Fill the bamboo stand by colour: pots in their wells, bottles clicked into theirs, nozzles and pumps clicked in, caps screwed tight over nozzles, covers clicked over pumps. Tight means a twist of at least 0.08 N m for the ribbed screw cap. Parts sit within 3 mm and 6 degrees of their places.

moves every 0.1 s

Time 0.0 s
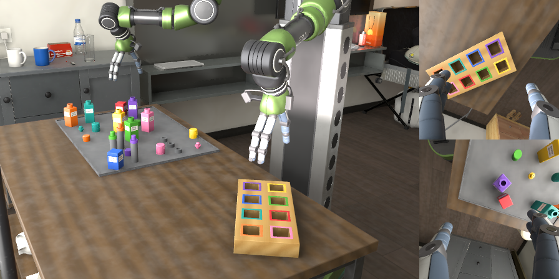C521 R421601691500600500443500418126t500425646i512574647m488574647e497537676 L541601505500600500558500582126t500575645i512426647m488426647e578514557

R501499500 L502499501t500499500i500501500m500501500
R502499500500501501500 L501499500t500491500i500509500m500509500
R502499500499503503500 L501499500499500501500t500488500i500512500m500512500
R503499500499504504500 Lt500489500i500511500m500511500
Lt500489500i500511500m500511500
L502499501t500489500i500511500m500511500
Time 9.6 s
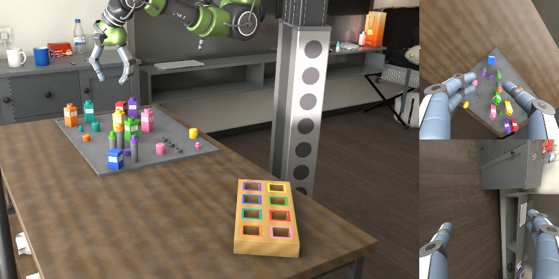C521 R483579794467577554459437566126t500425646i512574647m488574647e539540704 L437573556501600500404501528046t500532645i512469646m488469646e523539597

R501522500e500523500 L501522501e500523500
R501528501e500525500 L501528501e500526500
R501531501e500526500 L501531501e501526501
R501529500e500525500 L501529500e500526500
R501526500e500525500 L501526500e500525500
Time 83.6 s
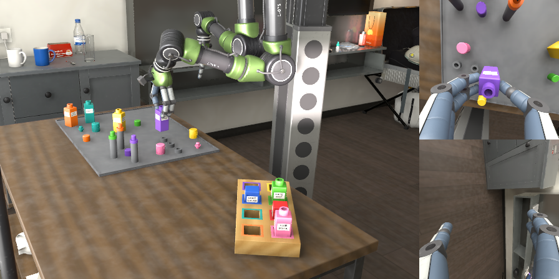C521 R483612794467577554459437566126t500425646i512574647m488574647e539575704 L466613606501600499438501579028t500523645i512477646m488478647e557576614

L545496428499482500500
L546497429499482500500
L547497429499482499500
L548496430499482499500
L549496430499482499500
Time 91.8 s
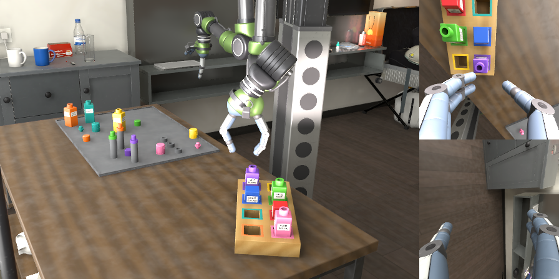C521 R483612794467577554459436566126t500425646i512574647m488574647e539575704 L524607523502600497401503516046t500532646i512469647m488469647e544576605

L446495557503513500500
L444500558503514500500
L444502558503514500500
L444502558502513500500
L444502558501513501500
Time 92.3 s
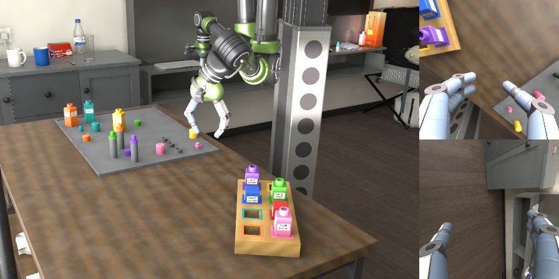C521 R483612794467577554459437566126t500425646i512574647m488574647e539575704 L499606548504600499407504536046t500532646i512469647m488469646e547576617

L444502558501513501500
L444503558501513501500
L444503558501513501500
L444502558500513502500
L444502558500513502500
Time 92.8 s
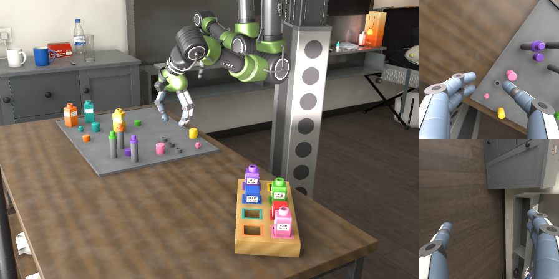C521 R483612794467577554459437566126t500425646i512574647m488574647e539575704 L475607574503600498415504553046t500532646i512469647m488469646e551576617

L443502558501513501500
L443502558501514501500
L443502558501514501500
L443502558501513501500
L443502558501513501500
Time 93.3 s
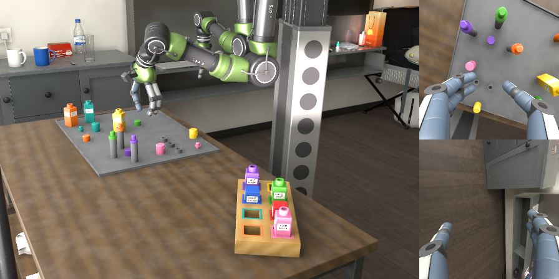C521 R483612794467577554459437566126t500425646i512574647m488574647e539575704 L450607599503600498428504569046t500532646i512469647m488469646e540577610

L443501558501513501500
L444501557501513501500
L443501558501513501500
L443502558501513501500
L443501558500513501500
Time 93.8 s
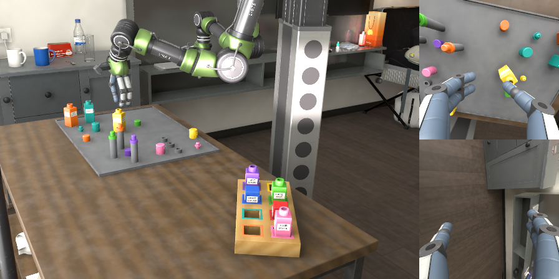C521 R483612794467577554459437566126t500425646i512574647m488574647e539575704 L425608624502600498443503582046t500532646i512469647m488469646e517573611

L443501558500514501500
L443501557501514501500
L444502557501513501500
L446504555501512501500
L454509547500511501500
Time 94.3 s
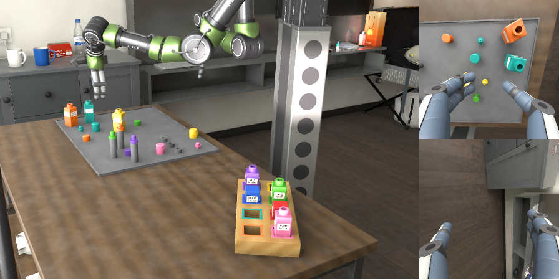C521 R483612794467577554459437566126t500425646i512574647m488574647e539575704 L400609650502600497461503592046t500532646i512469647m488469646e491560620

L464513536500509501500
L479515521501506501500
L490513510501503501500
L497509501
hold
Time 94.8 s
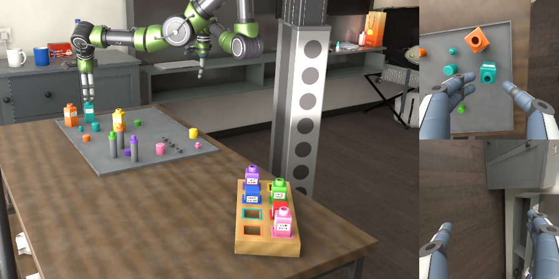C521 R483612795467577554459437566126t500425646i512574647m488574647e539575704 L390615660501600497469503595046t500532646i512469647m488469646e479549625

hold
hold
hold
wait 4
L502505497
L502511495
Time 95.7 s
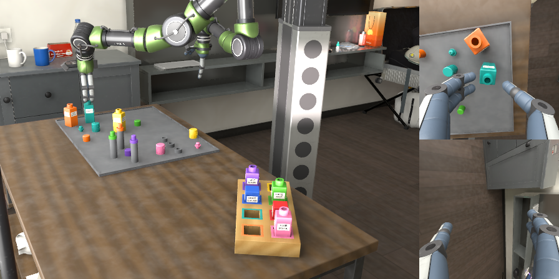C521 R483612794467577554459437566126t500425646i512574647m488574647e539575704 L390616659501600498469502595046t500532646i512469647m488469646e479549625

L502518495500499500500
L501520497
L501518499
L501513499
L502507500
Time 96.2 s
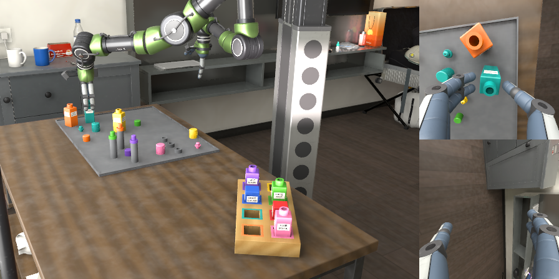C521 R483612794467577554459437566126t500425646i512574647m488574647e539575704 L390624658501600498468503595046t500532646i512469647m488469646e477548625

hold
hold
L501499499
hold
Lt500496500i500505500m500504500
Lt500495500m500505500
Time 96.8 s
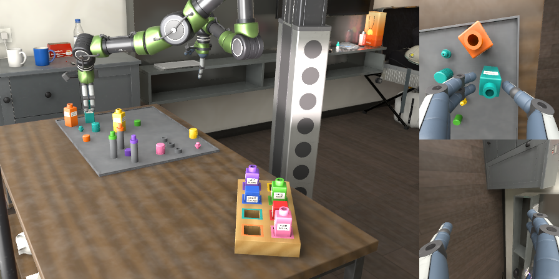C521 R483612794467577554459437566126t500425646i512574647m488574647e539575704 L390625658501600498468503595042t500530646i512471647m488470646e477548625

Lt500495500i500506500
Lt500495500i500506500m500505500
Lt500495500i500506500m500505500
Lt500495500i500506500
Lt500499500i500501500m500505500
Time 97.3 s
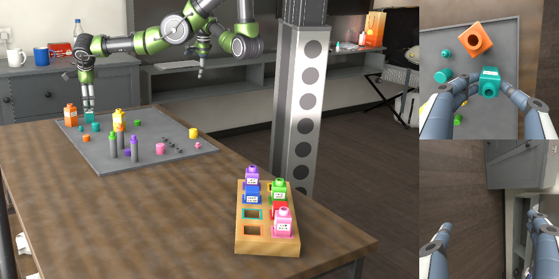C521 R483612794467577554459437566126t500425646i512574647m488574647e539575704 L390625658501600498468503595031t500525646i512477647m488476647e477548625

Lt500496499i500503499m500502500
Lt500492498i500506498m500504499
Lt500488496i500509497m500507498
L501497500i500509497
L501485500t500488496i500511497m500509497
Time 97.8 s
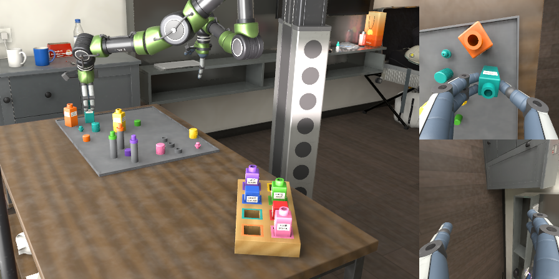C521 R483612794467577554459437566126t500425646i512574647m488574647e539575704 L390624658501600498468503595029t500523645i512477647m488477647e477548625

L501469499
L503448498500498500500
L507435493500495500500
L519438477500492500500
L532453458500490500500
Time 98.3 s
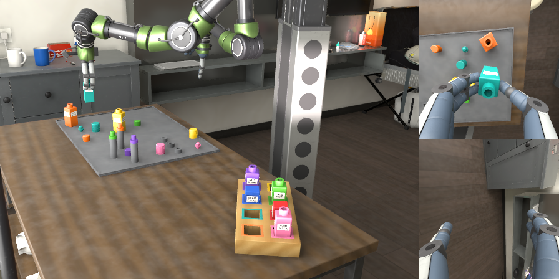C521 R483612795467577554459437566126t500425646i512574647m488574647e539575704 L393602654500600498462502593028t500523645i512478647m488477646e483553623

L544474443500488499500
L550489436500488499500
L553500433500488499500
L553503432500488499500
L553503432499488499500
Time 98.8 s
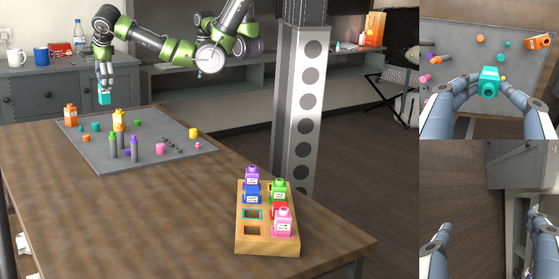C521 R483612794467577554459437566126t500425646i512574647m488574647e539575704 L415598627501600499446501584028t500523645i512478647m488477646e504568612

L552503433499488499500
L553503433499488499500
L553504433500488500500
L553503433500488500500
L552503433500488499500
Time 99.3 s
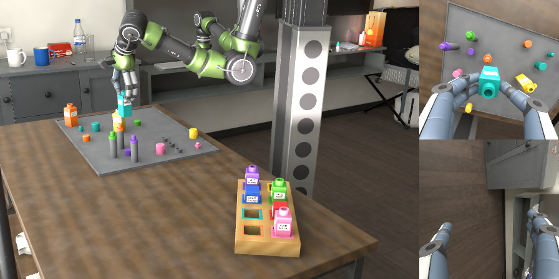C521 R483612794467577554459437566126t500425646i512574647m488574647e539575704 L437599598501600499432501573028t500523645i512478647m488477646e525575606

L552503433499488499500
L552504433499488499500
L553504433499488499500
L553503433499488499500
L553503433499488499500
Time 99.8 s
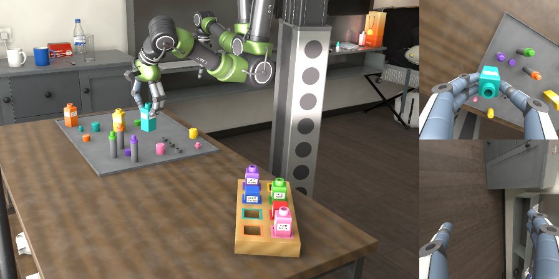C521 R483612794467577554459437566126t500425646i512574647m488574647e539575704 L460600569502600499420502560028t500523645i512478647m488477646e537576606

L552503433499488500500
L552504433500488500500
L553504433500488500500
L553503433500488499500
L552503433499488499500
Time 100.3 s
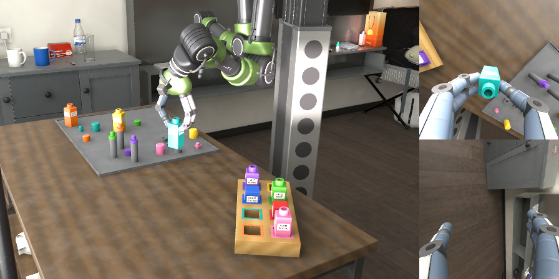C521 R483612794467577554459437566126t500425646i512574647m488574647e539575704 L483601540501600500410501544028t500523645i512478647m488477646e538576602

L552503433499488499500
L553503432499488499500
L553503432499488500500
L553503433499488500500
L553503433500488500500
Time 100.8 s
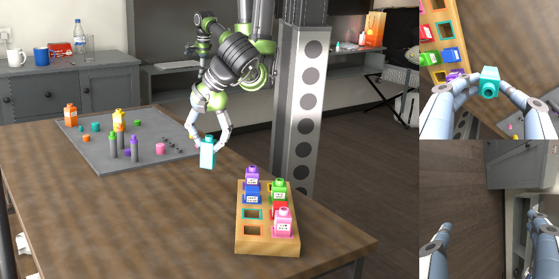C521 R483612794467577554459437566126t500425646i512574647m488574647e539575704 L505602511501600500404501527028t500523645i512478647m488477646e538574588

L553503433500487499500
L553505433499488499500
L550509437499488499500
L541518449499490500500
L529526464499492500500
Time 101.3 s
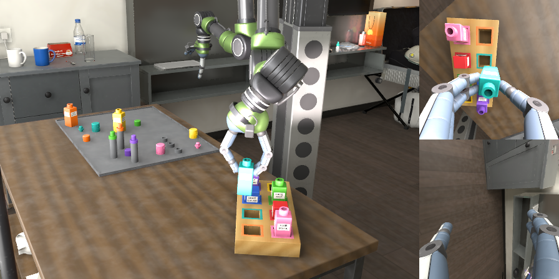C521 R483612794466577554459436566126t500425646i512574647m488574647e539575704 L526607484502600501401502510028t500523645i512478647m488477646e543566568

L517526480499495500500
L508520491
L503510498
hold
hold
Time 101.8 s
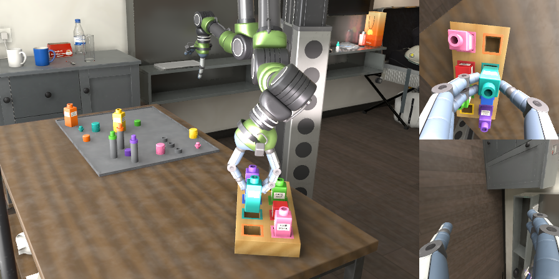C521 R483612794467577554459436566126t500425646i512574647m488574647e539575704 L529614480502600500400502507029t500523645i512477647m488477646e544565565

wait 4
L500498502
hold
L500499502
L500499502
hold
hold
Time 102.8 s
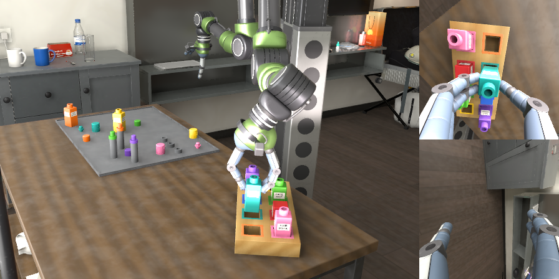C521 R483612794467577554459436566126t500425646i512574647m488574647e539575704 L528614481502600500400502507029t500523645i512477647m488477646e544565566

hold
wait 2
L501503502500499498500
L501506502499498497500
L500508503
L500507502
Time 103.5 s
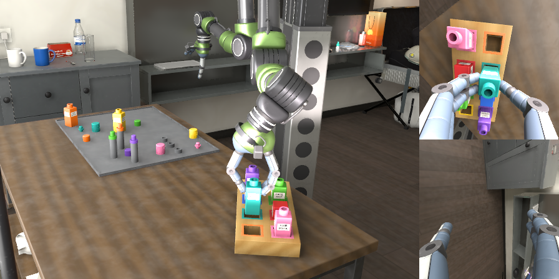C521 R483612794467577554459436566126t500425646i512574647m488574647e539575704 L529616481505600499400505505029t500523645i512477647m488477646e544566567

L500506501500499500500
L501507501t500490497
L501510501
L501513501
L501514501
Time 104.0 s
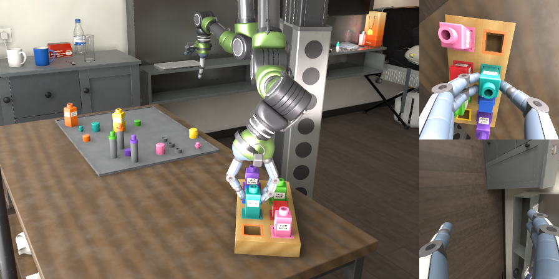C521 R483612794467577554459436566126t500425646i512574647m488574647e539575704 L529621481505600500400505505029t500523645i512477647m488477646e544566567

L501512501
L501507501
hold
hold
L500502501t500486496i500513496m500511497
L500505501t500478492i500519493m500518494
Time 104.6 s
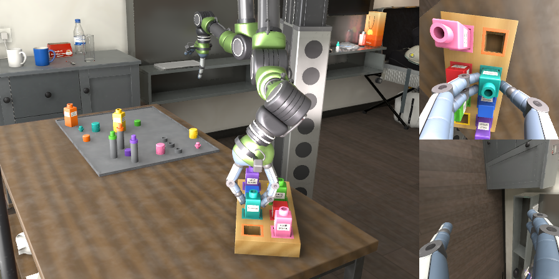C521 R483612794467577554459436566126t500425646i512574647m488574647e539575704 L529623481504600500400504505029t500523645i512478647m488477646e544566567

L500509502t500473489i500523491m500522492
L501513504t500473488i500523491
L501517505m500522492
L501520506t500473488i500523492m500521493
L501520505
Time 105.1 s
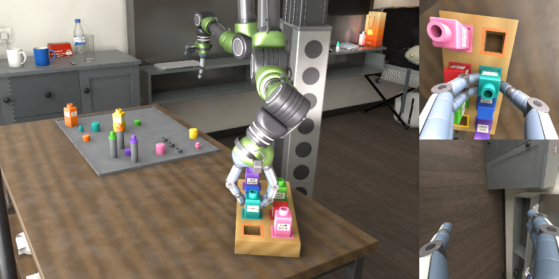C521 R483612795467577554459437566126t500425646i512574647m488574647e539575704 L528624481504600498400504504027t500522644i512478646m488477646e544566567

hold
L501515504
L501509503
L501505502
L501503501
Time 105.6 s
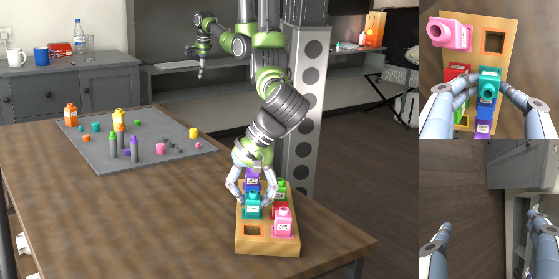C521 R483612794467577554459437566126t500425646i512574647m488574647e539575704 L528624481505600498400505505027t500522644i512477646m488477646e544566567

L501503501
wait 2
L501501501t500479492i500519494m500517495
L501499501t500485496i500514496m500512497
L501497501t500489497i500511497m500509498
L501496501t500492498i500508498m500507498
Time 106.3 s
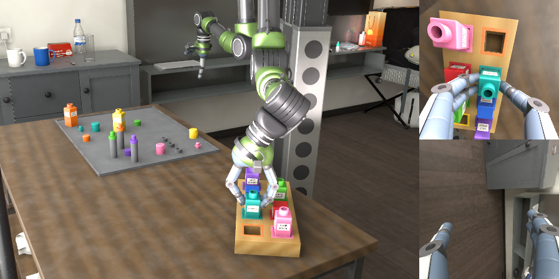C521 R483612794467577554459436566126t500425646i512574647m488574647e539575704 L529624481505600500400505505029t500523645i512477647m488477646e544566567

L501495501t500493499i500507499m500505499
L501495501t500494499i500506499m500504499
Lt500495499i500505499m500503499
Lt500495499i500504499
Lt500496499m500502500
hold
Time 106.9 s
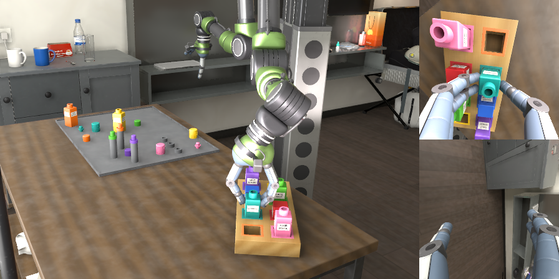C521 R483612794467577554459436566126t500425646i512574647m488574647e539575704 L529623481505600500400505505031t500524646i512477647m488476647e544566567

Lt500496499i500503499
L500497501t500497499m500502499
Lt500499500i500501500m500501500
L500496501t500501500i500499500m500499500
L501496501t500502500i500498500m500498500
L501494501t500504500i500497500m500496500
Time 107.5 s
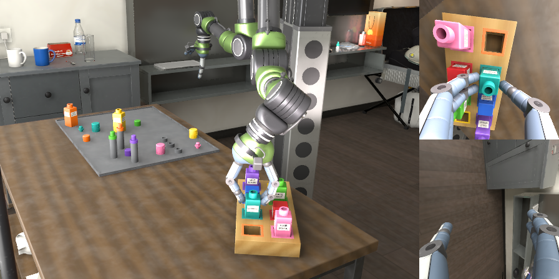C521 R483612794467577554459436566126t500425646i512574647m488574647e539575704 L529622481505600500400505505034t500526646i512475648m488474647e544566567

L500484501t500505500i500496500m500495500
L498471504t500506500i500493500m500495500
L487459516500502500500i500495499
L474456531500504500500
L459467547500505500500
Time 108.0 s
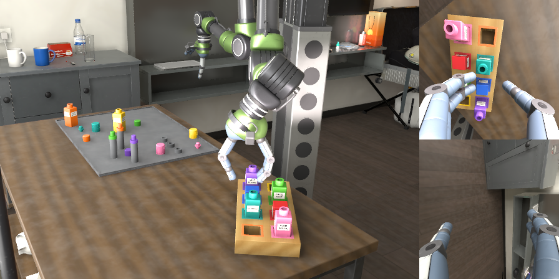C521 R483612794467577554459436566126t500425646i512574647m488574647e539575704 L523608487504600499400505507046t500532646i512469647m488469647e542567570

L450482557500505500500
L445495562501505500500
L444500563501506501500
L444501563501506501500
L445502563501506501500
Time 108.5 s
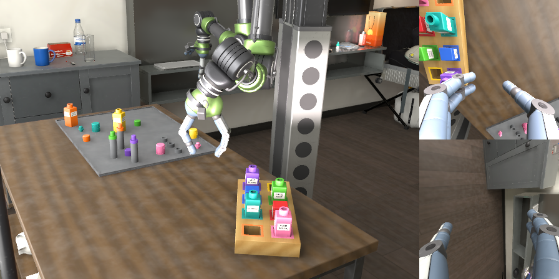C521 R483612794467577554459436566126t500425646i512574647m488574647e539575704 L498606514505600499401505516047t500533646i512468647m488469647e538574589

L445501562500505501500
L445501563500505501500
L444501563500505501500
L444501563501506501500
L444501562501506501500
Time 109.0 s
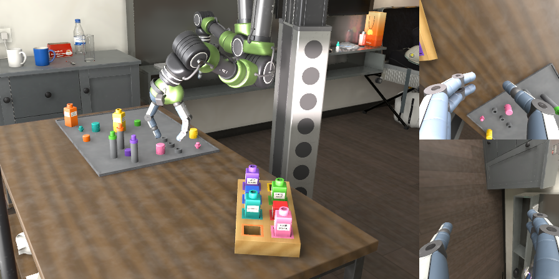C521 R483612794467577554459437566126t500425646i512574647m488574647e539575704 L474606542504600498403505524047t500533646i512468647m488469647e538576603

L444501562501506501500
L444502562501505501500
L444501562501505501500
L444501562500505502500
L444501561500506502500
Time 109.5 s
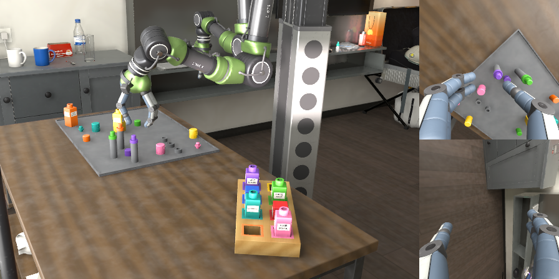C521 R483612794467577554459437566126t500425646i512574647m488574647e539575704 L449607569504600498405504532047t500533646i512468647m488469647e535576605

L444501562501506501500
L443501561501506501500
L443501562501505501500
L444501562500505501500
L444500562500505501500
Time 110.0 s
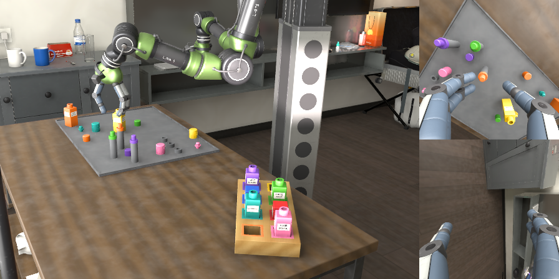C521 R483612794467577554459437566126t500425646i512574647m488574647e539575704 L424608596504600498408504540047t500533646i512468647m488469647e522574606

L444500562501506501500
L443500562501506501500
L443501561501506501500
L443500562501505501500
L443500561500505502500
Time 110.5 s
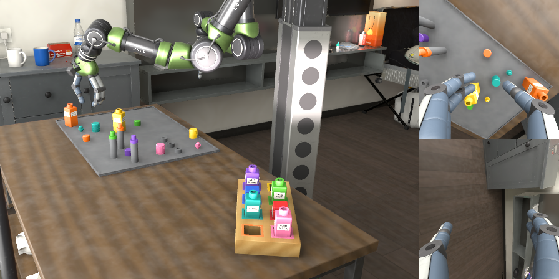C521 R483612794467577554459437566126t500425646i512574647m488574647e539575704 L399609624503600498412504547047t500533646i512468647m488469647e500566612

L444501561500505502500
L446503559500505501500
L454508550501505501500
L464512538501504501500
L479515522
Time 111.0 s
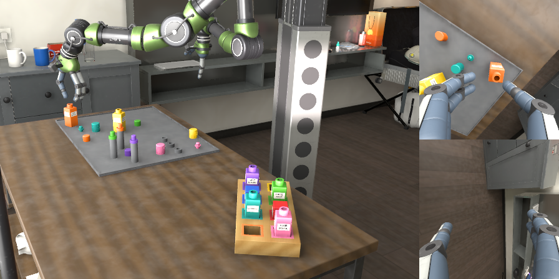C521 R483612795467577554459437566126t500425646i512574647m488574647e539575704 L378612646503600498416503554047t500533646i512468647m488469647e478549622

L489513510
L497508502
hold
L501500498
hold
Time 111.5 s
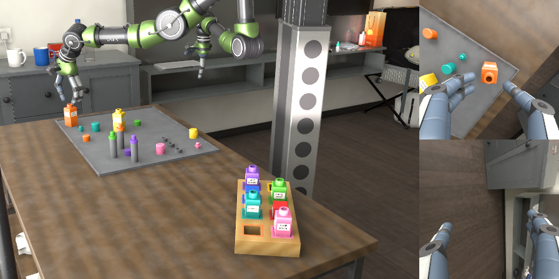C521 R483612794467577554459437566126t500425646i512574647m488574647e539575704 L376615648502600499416502554047t500533646i512468647m488469647e474544624

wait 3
L502499498
hold
hold
L501499499
hold
L501499499
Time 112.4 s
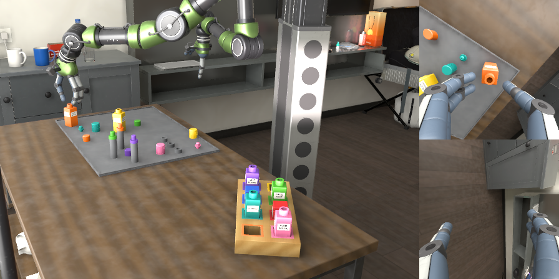C521 R483612794467577554459437566126t500425646i512574647m488574647e539575704 L376615647502600499416502554047t500533646i512468647m488469647e474544623

hold
L501502499
L500508498
L500514498
L501519498
L501519499
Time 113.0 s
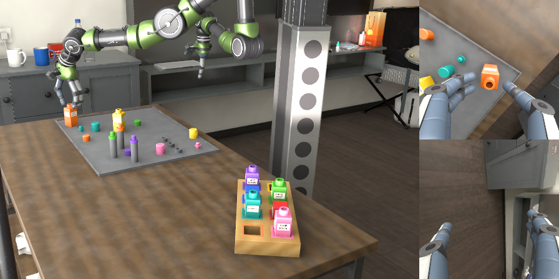C521 R483612794467577554459437566126t500425646i512574647m488574647e539575704 L376620647502600499416503554047t500533646i512468647m488469647e472543623

L501516499
L501510500
L502504500
hold
hold
